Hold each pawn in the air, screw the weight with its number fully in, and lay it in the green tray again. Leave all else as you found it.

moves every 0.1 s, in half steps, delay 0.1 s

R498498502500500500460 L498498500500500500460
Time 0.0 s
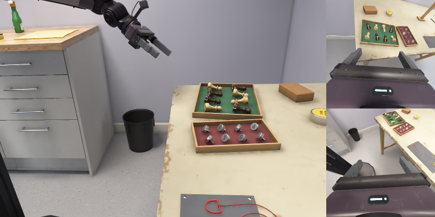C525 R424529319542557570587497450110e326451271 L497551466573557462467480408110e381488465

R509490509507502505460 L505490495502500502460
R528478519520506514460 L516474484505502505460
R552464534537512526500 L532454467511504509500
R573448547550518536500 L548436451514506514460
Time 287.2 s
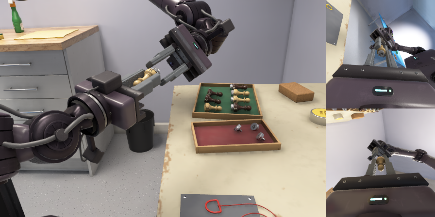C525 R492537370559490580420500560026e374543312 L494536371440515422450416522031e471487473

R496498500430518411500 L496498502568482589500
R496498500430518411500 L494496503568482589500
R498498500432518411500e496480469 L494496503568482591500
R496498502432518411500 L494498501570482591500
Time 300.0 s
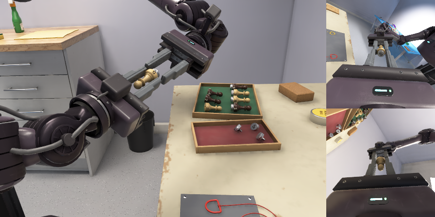C525 R492537370557491582423458548026e377543316 L493536370440515422429446544031e471488473

R496496500430518411500 L496498502568482589500
R496496502432516411500 L494498501568482589500
R496498502430516411500 L494498501570482591500
R498498500430518411500 L496496502568482591500
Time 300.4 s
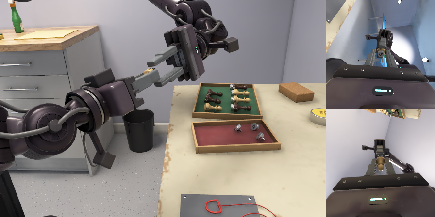C525 R492537370562493579431542558026e372542309 L493537370440515422482402494031e471488473

R498498500432518411500 L496496502568482589500
R496498500432518409500 L496498502570484589500
R496498500430518409500 L494498501570482591500
R498498500430518411500 L494496501568482591500
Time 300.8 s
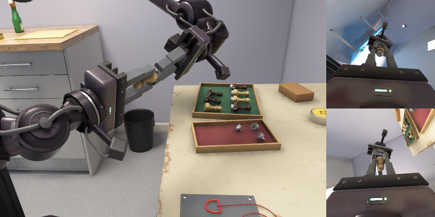C525 R492537370566489574488596525026e369540303 L494536370440515422549429449031e471489473

R496498500432518411500 L496498504568482589500
R496498502432518411500 L496498502570482589500
R498500500430518411500 L496496502570482591500
R498498500430518409500 L494496501568482591500
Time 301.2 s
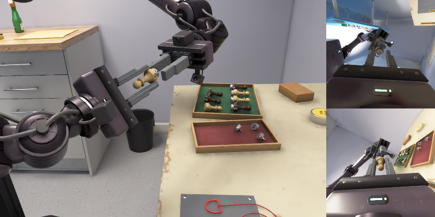C525 R492537370567483572552581471026e370536299 L494536370440516422580508440031e471488473

R496498500430516409500 L494498501568482591500
R496498500430516411500 L494498501570482591500
R498498500432518411500 L494498501570484591500
R498498502432518409500 L496496502568484589500
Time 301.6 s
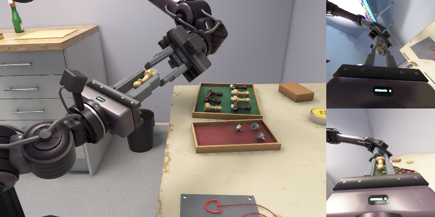C525 R492537369562477575578506437026e374530296 L493536370440516422553582476031e470488473

R498496502430518411500 L496496502568482589500
R496496500432518413500 L496498502566482588482
R496498500454510442500 L494498501545488560500
R496498500482504478500
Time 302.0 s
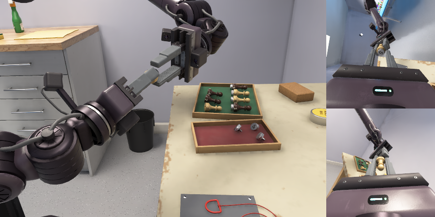C525 R492537370557477579548432445026e380522296 L493536370440515422491596525031e471488473

hold
L494498501500500500500
hold
L496498502
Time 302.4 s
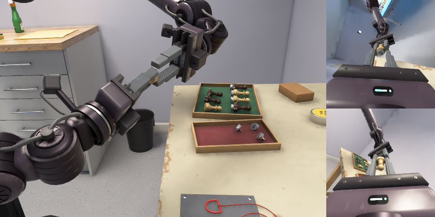C525 R492537369557478579545428447026e381521296 L493536370440515422487595529027e471488473

hold
R498498502502498502500 L496496502498500498500
R498498502525494529500 L496496500475506469500
R496500502553488567500 L494498499448514431494
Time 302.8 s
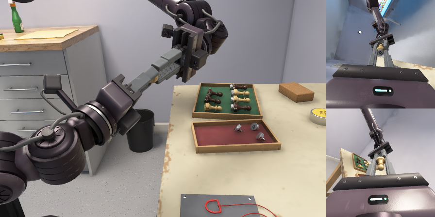C525 R492537369557477579548431446026e381521296 L494536370440515422491596526019e471488473

R496500502567482584500 L492498499434516414500
R496498502568482589500 L494496499432516409500
R496498502568482589500 L494496499432516409500
R496498502570482589500 L494498499430518409500
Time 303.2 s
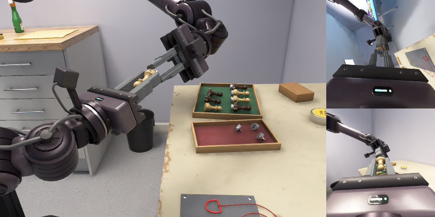C525 R492537369562477575577505437026e376528296 L493536370440515422551582476019e471488473

R498498502570482589500 L496498498430518409500
R498496502570482589500 L496498498432516409500
R496496502570482589500 L496498500432514409500
R496496504570482589500 L496498500430514409500
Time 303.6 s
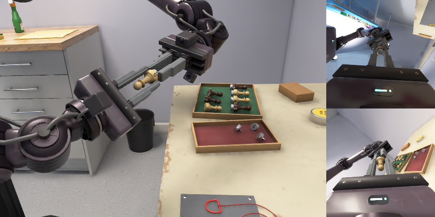C525 R492537369567482572553579471026e371535298 L493536370439515422579511440019e471489472

R496496504570482589500 L496498500430516407500
R496498504568482589500 L498500500432516408500
R496496504570482589500 L498498498432516409500
R495496505570480589500 L498498500432516409500
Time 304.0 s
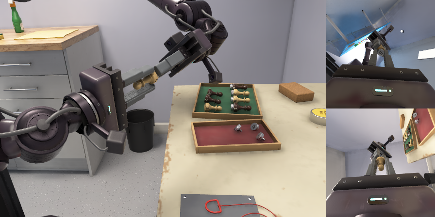C525 R492537369567490573489597524026e369539302 L493536370439515422550431448019e471488473

R495496505570480587500 L498498500430516409500
R495498505570480587500 L498498500430516409500
R493498505570480589500 L496498502430516407500
R493498505568480589500 L496496502432514408500
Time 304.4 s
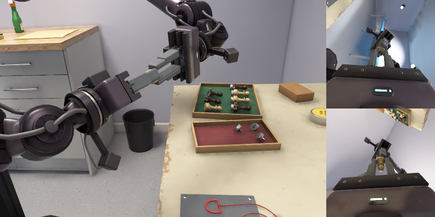C525 R492537369563492577432544559026e371542308 L493537370439514422484401494019e471489472

R495498505568480589500 L496496500432516409500
R495498505570480589500 L498496500432516409500
R495498505570480589500 L498496502430516409500
R495498505570480589500 L496496502430518409500
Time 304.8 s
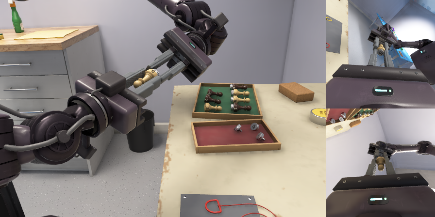C525 R492537369557490581423460549026e375543315 L493537370440515422430444543019e471488473

R495500505570480589500 L496496502430518409500
R496496504568482587500 L496498502432516411500
R496496504548486558500 L496498502455510438500
R496496504520494522500 L496496502483504474500
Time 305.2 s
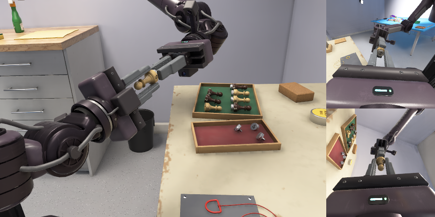C525 R492537369554485582465407506026e379544322 L493537370439515422425522562019e471488472

R496496504504498504500
hold
L496496500498498500512
hold
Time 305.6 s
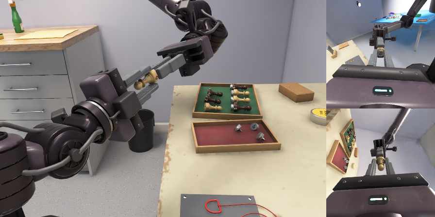C525 R492537369554484582470405501026e380544323 L493537370439516422427528562019e471488472

L496496502
hold
hold
hold
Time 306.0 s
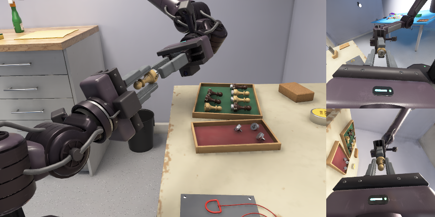C525 R492537370554484583470405501026e380543323 L493536370440515422427529562031e471487472

R498498500498500498500 L496498502502500500507
R498498500489502487500 L504494515
R498496500479506471500 L515492530502500498500
R496498500462512449500 L515492530513498493500
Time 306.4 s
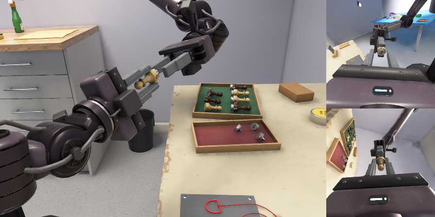C525 R492537369554484583463408507026e380543323 L495536372440516422427528562038e471487472

R496498500444516429500 L507494523528494485500
R494496499435516418500 L501494512539492478500
R494496499434516414500 L497496506547492473500
R496498500434518414500 L496498504552490472500
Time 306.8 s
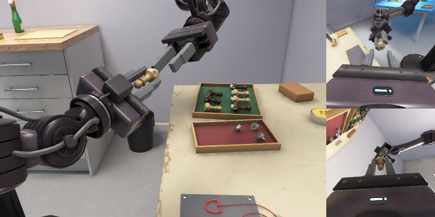C525 R492537370556490582425451545026e377543318 L498536375447540425427522564038e469475473

R498498500434518414500 L496498504552490472500
R496498500432518413500 L498500504551490474500
R496498500432518413500 L498500502553490474500
R498498500434516414500 L498500502552490472500
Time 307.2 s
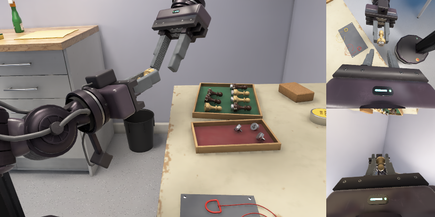C525 R492537370561493579427533560026e373543311 L497536376464576446425512566038e465454467

R498498500434516414500 L498500502552490472500
R496500502434518414500 L498500502549490474500e497442421
R496498502435518416500 L496500498545492475500e507464424
R498498502447514433500 L486502484532494482500e515486439
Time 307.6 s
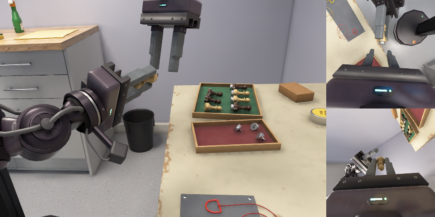C525 R492537369566490575477592532026e370541305 L497536376485596478422502563038e463438451

R498498500463510455500 L473504469517496490500e521504456
R496500500481504476500 L471504468e523514475
R496498502 L475502475502500500462e524518487
R498496502500500498500 L484500484500500500500e517514492
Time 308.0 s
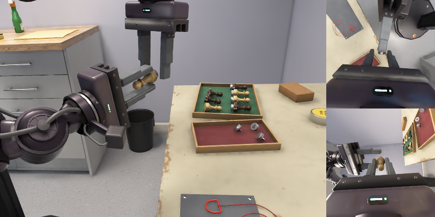C525 R492537369567488574507599510026e369539302 L493538370492599490421500561038e466437442

hold
R496498500
R496498502500500500500
hold
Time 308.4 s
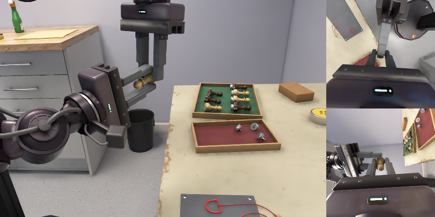C525 R492537369567488573507599510026e369539302 L492538369492599490421500561025e468439442

hold
hold
R494498501500500500512
L498498500
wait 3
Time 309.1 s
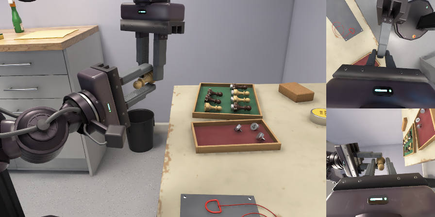C525 R492537369567488573507599510037e369539302 L492538369492599490421500561025e468439442

hold
R489502491 L503496506
R470506464500498500500 L517492526
R454510442500494498500 L526492539
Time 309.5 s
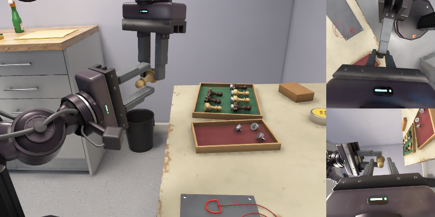C525 R490537368567488573507599510038e368539301 L493538370492599490421500561025e468439442

R453512440503488494500 L520494535500496500500
R463510453503486492500 L520502539500486498500
R481506476502492496500 L527520562498466496500
L534532585496448496500
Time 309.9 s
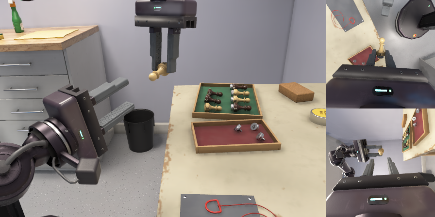C525 R482540356561484578510599512038e361538295 L499538379494599489416501554025e467441448

L539538599495440495500
L538540603497438494500
L539540601497436494500
L541540601499434494500
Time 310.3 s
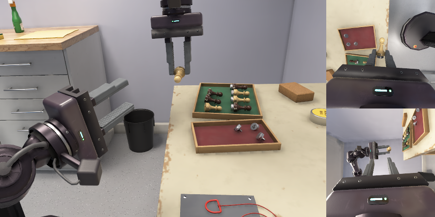C525 R482540357560484578509599512038e361538295 L508547401503599484401505511025e463452467

R496498498 L541540601499436494500
L542540604497436494500
L542538604495434493500
L540538603497434494500
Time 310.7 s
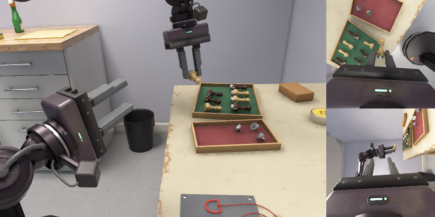C525 R482540356560484578509599513038e361537295 L517557423515598486408508462025e456455476

L540540603497436494500
L541540601497436494500
L541540601497436494500
L541540599495436493500
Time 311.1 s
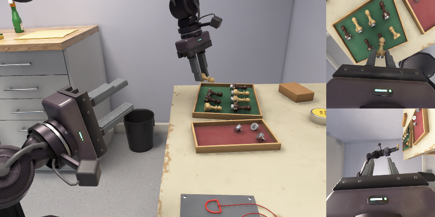C525 R482540356560484578509599512038e361537295 L527566446524597493438509422025e453456479

L539538597495438493500
L533538582496448496500
L520542551498468496500
L507540523500484498500
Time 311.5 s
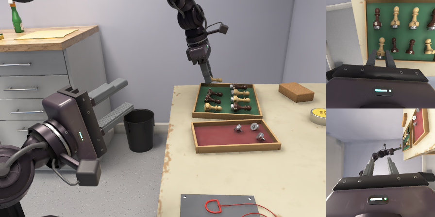C525 R482540356560484578509599512038e361537295 L536576465529596501476508403025e456462480

L499530506
L496520502502500500510
L496508500
hold
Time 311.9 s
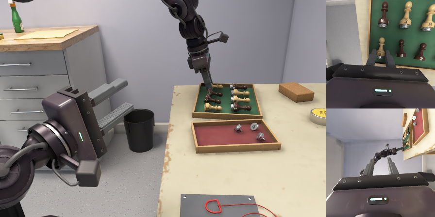C525 R482540356560484578509599513038e361538295 L536582467529596503481509402025e459467479

hold
hold
hold
L498500500
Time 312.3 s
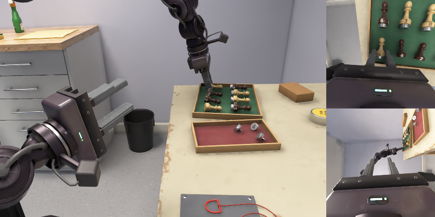C525 R482540356560484578509599513038e361538295 L536582467529596503480509402033e459467479

hold
hold
hold
hold
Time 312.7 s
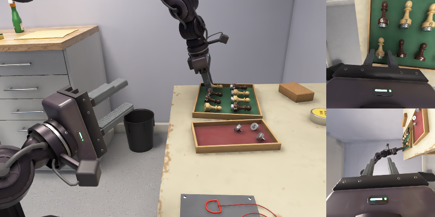C525 R482540356560484578509599513038e361538295 L536582467529596503480509402035e459467479

hold
hold
hold
L490472499
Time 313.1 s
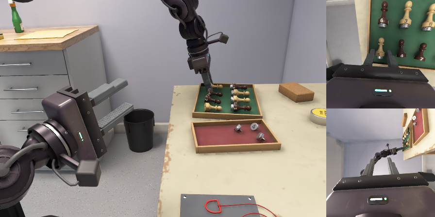C525 R482540356560484578509599513038e361538295 L536582467529596503480509402035e459467479

L481448494
L475450471498494500500
L476466445496490502500
L481478435496488504500
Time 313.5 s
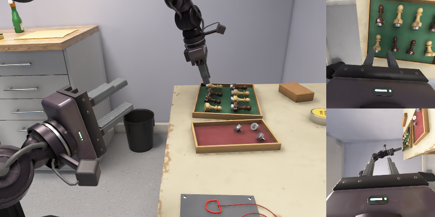C525 R482540356560484578510599513038e361538295 L532574463529596502483508402035e455462480

L485486442498490504500
L490492465498494502500
hold
hold
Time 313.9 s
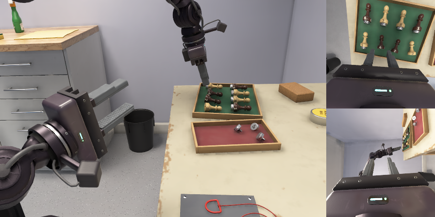C525 R482540356560484578509599513038e361538295 L530571452527596502489505401035e456462480

hold
L502518500
L506538499
L510546501
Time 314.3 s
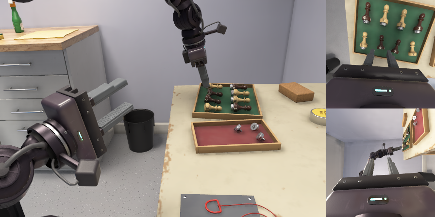C525 R482540356560484578510599513038e361537295 L531574452527596502489505401035e457463480

L510540501
L506526501
L500512500500500498464
L498502500
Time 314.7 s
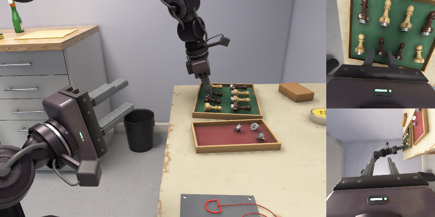C525 R482540356560484578509599513038e361538295 L533582453527596502489505401035e461469479

hold
hold
hold
hold
hold
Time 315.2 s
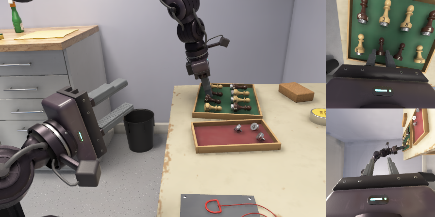C525 R482540356560484578509599513038e361538295 L533583453527596502489505401025e461469479

hold
L496470500
L493444491500506500500
L480438463500526500500
L463446435500548502500e481480506
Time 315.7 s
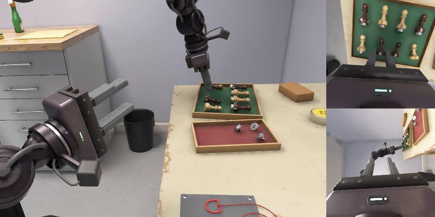C525 R482540356560484578509599513038e361538295 L532575451528596501485505401025e459466479

L454452412500562502500
L449454401500572502500
L448456397498576502500
L446456395498576504500
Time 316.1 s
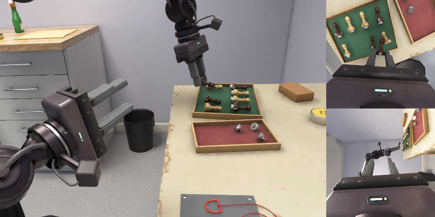C525 R482540356560484578509599513038e361538295 L523565431524596488439505421025e455460480

L446456395500574504500
L446456397500574504500
L446456397498576504500
L447456399498574502500
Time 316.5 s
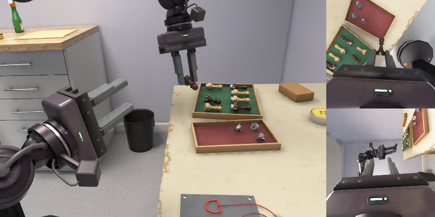C525 R482540356560484578509599513038e361538295 L511555408511597477406503467025e457460478

L457464418500558502500e548556483
L467474440500544502500
L472476450498538502500e535530476
L472476450498538502500e525472461
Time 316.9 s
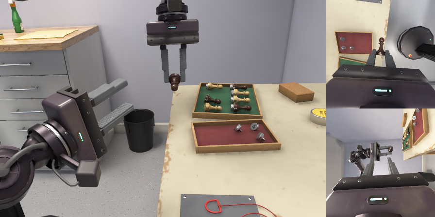C525 R482540356561484578509599513038e361538295 L503548391499597474400501509025e466470474

L463470435500546500500e520416434
L455462418500558500500e518400412
L455464418498556502500e514420413
L466472432498546504500e510448429
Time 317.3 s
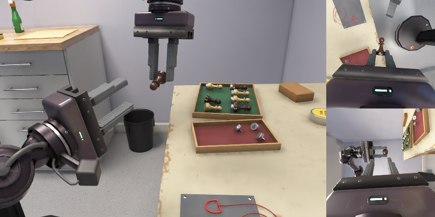C525 R482540356560484578510599513038e361538295 L495542376489597477411500546025e471456461

L479480459498530502500
L490490485498512500500
hold
L498496502498500500500
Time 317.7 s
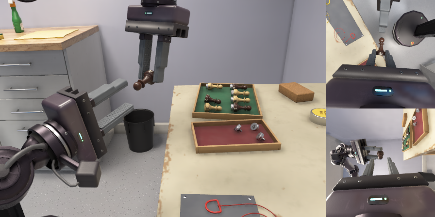C525 R482540356560484578509599513038e361538295 L491539368483596479421500561025e472449451

hold
hold
hold
R509494513
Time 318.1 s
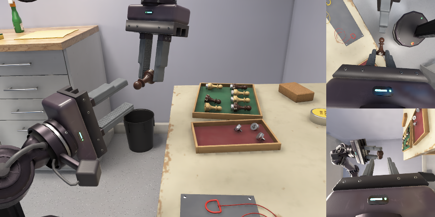C525 R482540356560484578509599513038e361538295 L492539368483596478421500561025e472449451

R523490531498500500500
R529486542
R531488542
R528490537
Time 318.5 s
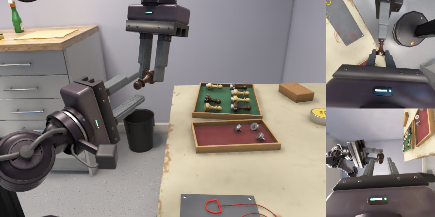C525 R487538363560485578509599512038e366537298 L492539369483596478421500561025e472449451

R521492531
R512494520
R505496509498500500462
hold
